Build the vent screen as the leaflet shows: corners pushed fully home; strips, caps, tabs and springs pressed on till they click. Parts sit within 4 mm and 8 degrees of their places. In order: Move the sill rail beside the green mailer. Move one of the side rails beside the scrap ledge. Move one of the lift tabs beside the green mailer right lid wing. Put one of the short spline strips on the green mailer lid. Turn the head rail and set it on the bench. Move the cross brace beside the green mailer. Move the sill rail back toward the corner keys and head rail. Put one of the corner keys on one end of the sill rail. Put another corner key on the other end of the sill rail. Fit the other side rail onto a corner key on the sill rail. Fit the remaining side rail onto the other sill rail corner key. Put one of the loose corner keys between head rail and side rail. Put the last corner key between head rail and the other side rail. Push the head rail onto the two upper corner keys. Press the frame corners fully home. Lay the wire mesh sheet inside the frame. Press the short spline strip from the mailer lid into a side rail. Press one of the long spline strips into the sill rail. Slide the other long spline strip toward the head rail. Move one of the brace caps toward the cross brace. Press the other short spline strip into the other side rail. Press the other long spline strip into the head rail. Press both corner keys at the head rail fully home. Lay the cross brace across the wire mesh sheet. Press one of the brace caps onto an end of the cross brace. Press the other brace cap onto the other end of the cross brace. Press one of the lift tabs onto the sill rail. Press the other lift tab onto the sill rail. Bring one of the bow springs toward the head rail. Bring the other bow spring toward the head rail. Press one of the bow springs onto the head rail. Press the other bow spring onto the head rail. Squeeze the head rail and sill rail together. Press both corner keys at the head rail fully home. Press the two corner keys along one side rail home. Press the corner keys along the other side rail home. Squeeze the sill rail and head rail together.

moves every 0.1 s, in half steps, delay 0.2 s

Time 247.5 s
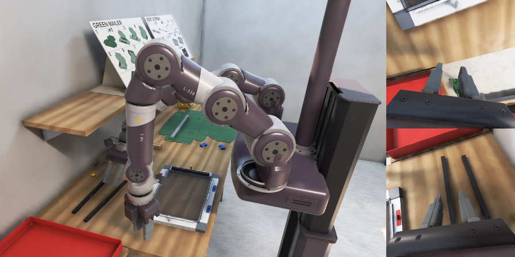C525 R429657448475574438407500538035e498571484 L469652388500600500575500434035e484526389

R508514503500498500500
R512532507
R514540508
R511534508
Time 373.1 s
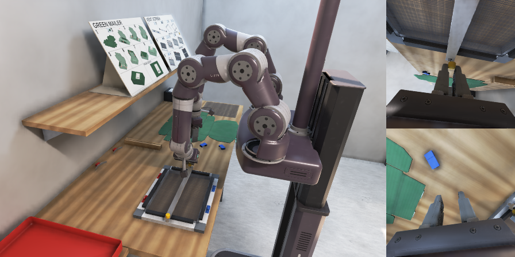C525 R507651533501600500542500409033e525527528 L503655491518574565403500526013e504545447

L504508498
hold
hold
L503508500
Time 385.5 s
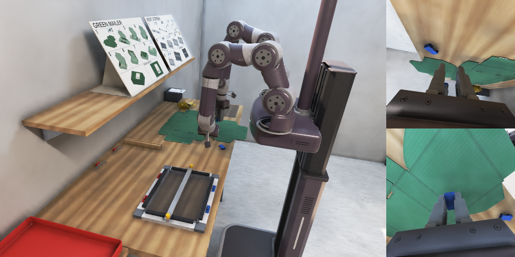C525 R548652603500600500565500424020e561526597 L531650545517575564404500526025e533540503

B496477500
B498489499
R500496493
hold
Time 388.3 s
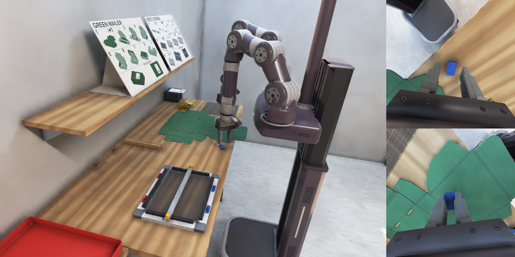C525 R554652615500600500565500424020e566526607 L546658543500600500408500462043e552532536

L496516502
L492534507
L492540507
L494534505500502500500
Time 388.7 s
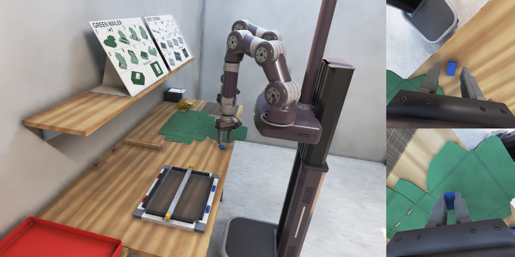C525 R554652615500600500565500424020e566526607 L546661543500600500407500462043e551536537

L498524503
L500514500
L501506498
hold
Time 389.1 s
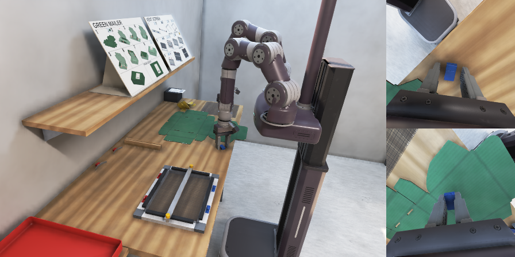C525 R554652615500600500565500424020e566526607 L545667545500600500407500463043e550541538

hold
L501500498
L502496497501500498460
L502494497501500498460
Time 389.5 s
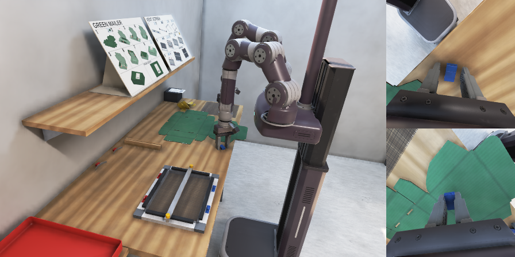C525 R554652615500600500565500424020e565526607 L545667545500600500407500463043e550541538

L502496497500500500466
hold
hold
hold
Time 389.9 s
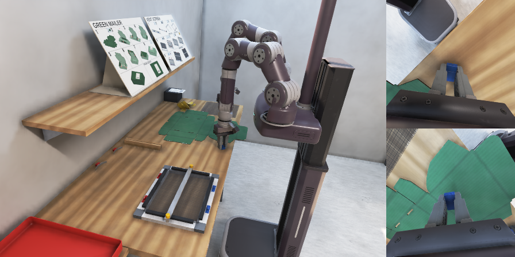C525 R554652615500600500565500424020e566526607 L545667545500600500407500463020e550541538

hold
hold
L501478498
L501460498
L501446498
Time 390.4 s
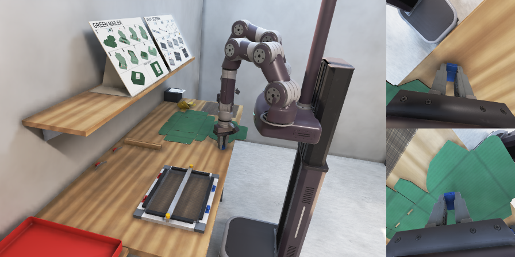C525 R554652615500600500565500424020e566526607 L545665545500600500407500463020e550539537

L502444497
L502452497
L502464497
L502480497
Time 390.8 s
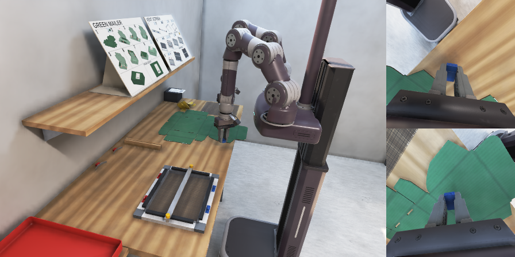C525 R554652615500600500565500424020e566526607 L545654545500600500407500463020e550529537

hold
hold
hold
B500502500
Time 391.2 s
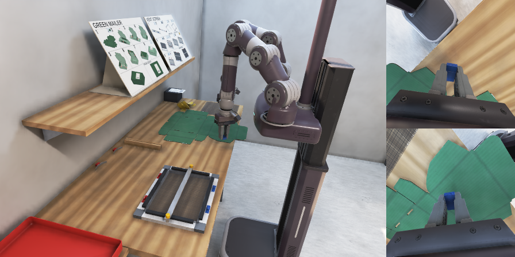C525 R554652615500600500565500424020e566526607 L545652545500600500407500463020e550526538

B500509500
B500519500
B500530501
B500540501
B500549501
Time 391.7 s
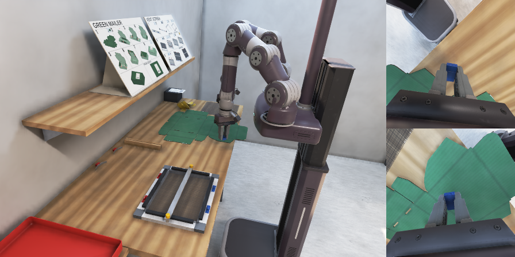C525 R553652611500600500565500424020e564526600 L544652541500600499407500463020e548526531

B500555501
B500561501
B500567502
B500571502
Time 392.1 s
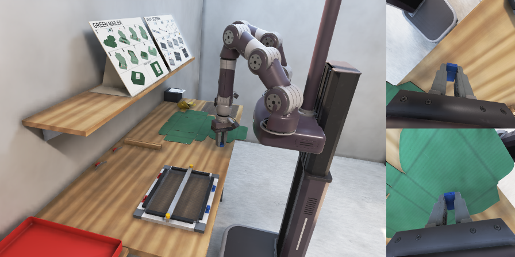C525 R547652590500600500565500424020e558526579 L538652520500600500407500462020e543526509

B500572502
B500571501
B500570501
B500568502
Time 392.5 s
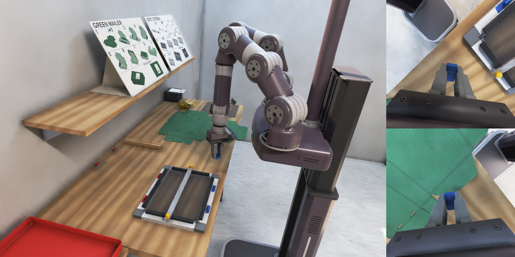C525 R539652561500600500565500424020e550526550 L530652491500600500407500462020e535526480

B500563502
B500557501
B500550501
B500541501
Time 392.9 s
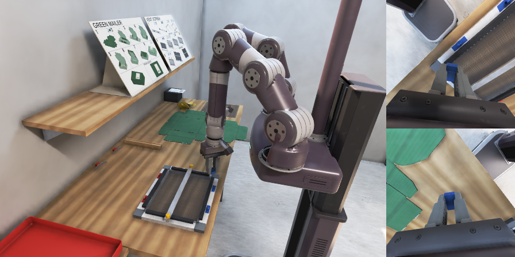C525 R532652534500600500566500425020e543526525 L523652464500600500408500462020e528526455

B500532501
B500522500
B500511500
hold
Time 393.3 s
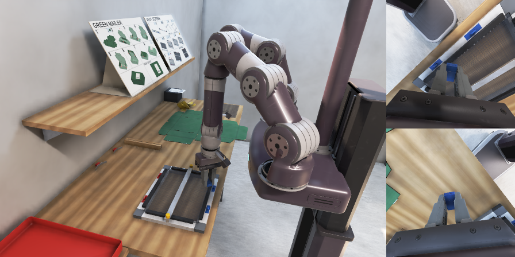C525 R527652518500600500566500425020e539526511 L519652448500600500408500461020e525526441

hold
B500500500
hold
hold
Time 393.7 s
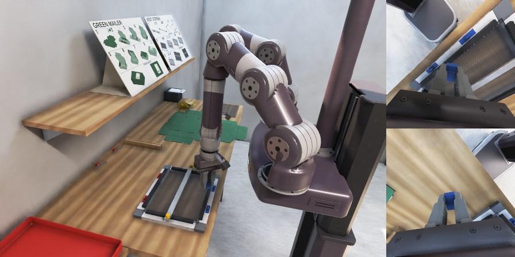C525 R527652518500600500566500425020e539526510 L519652447500600500408500461020e525526440

hold
hold
L500498500
hold
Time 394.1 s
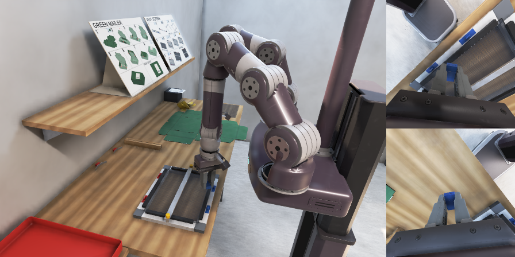C525 R527652517500600500566500425020e539526510 L519652447500600500408500461020e524526440

hold
R502482487500490500500 L501472496e516476482
R503468475500478500500 L500442490
R504472458500460500500e506476465 L494424468500494500500e524434438
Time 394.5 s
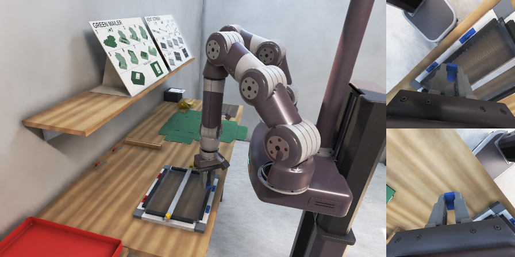C525 R527652517500600500566500425020e539525509 L519652447500600500408500461020e525524439

R506492442500444500500 L486432438498486499500
R507502433500436500500e494500454 L479458407498478496500e508466399
R504500434500434500500 L471478391498474496500e494486394
R507506433500434500500 L472498380497474498500e472498407
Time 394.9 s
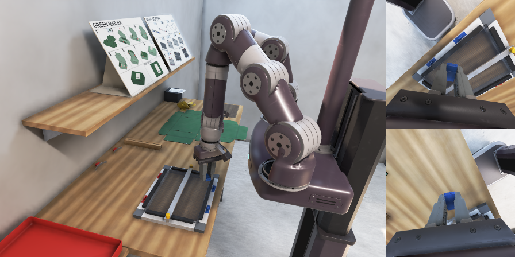C525 R528648507500600500589500455020e538521502 L516637436498600501411499454020e524511428

R507502433499436502500 L474496381497474498500
R507504433499436502500 L471500384497474498500
R509508434500434500500 L474512391497474500500
R508506436500434500500 L482538420497482500500
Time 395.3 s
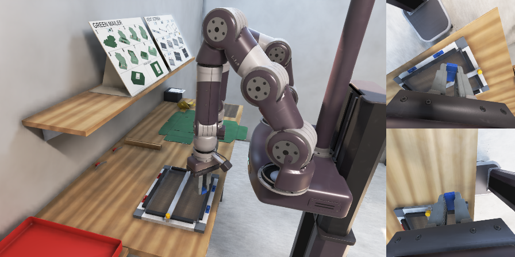C525 R529649493500600500600500500020e538522491 L510637412500600501421500438020e518511408

R510506436500436500500 L492560454499490502500e455560470
R509506437499436502500 L497562480499496502500e444562496
R506508438497434500500 L494560488
R506508438498434499500 L495546486
